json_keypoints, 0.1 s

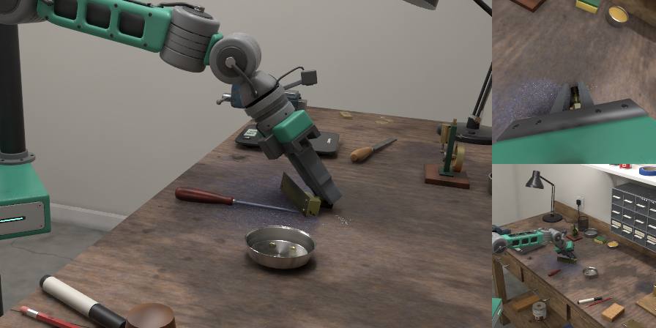R 543 550 23, 36 50 -79, 93 -16 33, 20. Camera 1207 6 338, -82 48 -31, 49 87 6
{"arm": {"points": [499.7, 490.8, 118.2, 524.5, 553.4, 16.8, 562.1, 546.9, 30.1]}}

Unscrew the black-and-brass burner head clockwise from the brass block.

{"arm": {"points": [517.3, 487.0, 121.8, 521.2, 554.6, 19.5, 570.8, 544.5, 27.5]}}
